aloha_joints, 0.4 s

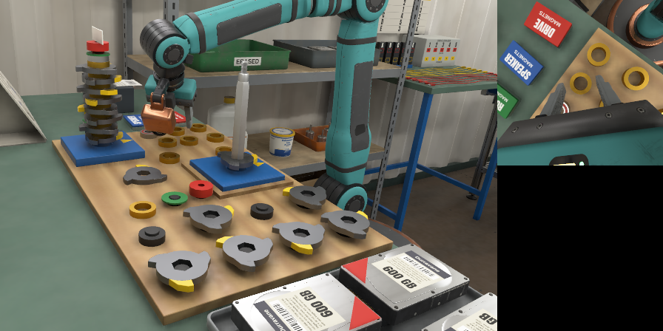R joints -10 0 108 -21 90 -48, 588 13 909, -22 -40 -89, -88 48 0, 57. Camera 833 1107 1255, -35 -86 -38, -93 35 8
[-0.175, 0.001, 1.878, -0.362, 1.566, -0.840, 0.52]

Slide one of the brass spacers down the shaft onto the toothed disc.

[-0.175, 0.007, 1.905, -0.362, 1.535, -0.829, 0.52]
